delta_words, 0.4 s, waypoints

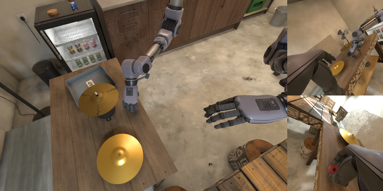R -86 632 389, 0 100 0, -9 0 -100, 29, tips 14 25 125, 22 68 125, 5 70 125, -12 64 122, -32 65 110. L 231 404 200, -38 92 4, 92 38 -9, 96, tips 15 12 123, 26 -105 124, 5 -106 125, -16 -106 122, -40 -102 103. Base. Camera 1448, -5 81 59, 100 7 0

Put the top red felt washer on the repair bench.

R right 0 open 3t500498500i500502500m500502500r500502500l500502500 L right 0 tipaway 0 B500500500
